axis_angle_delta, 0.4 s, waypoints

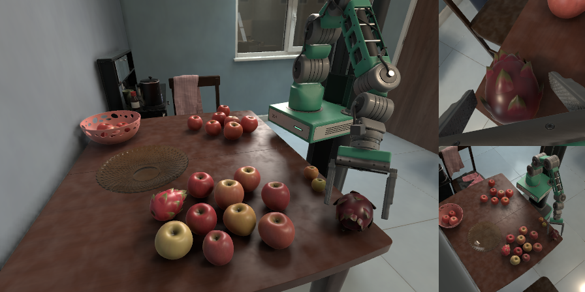R 344 509 50, 49 42 -76, 54 -83 -12, 110. Camera 804 768 440, -34 -82 -46, -92 39 -2

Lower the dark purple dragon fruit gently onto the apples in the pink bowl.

position: 1.0 0.8 -1.4; gripper: 10.4
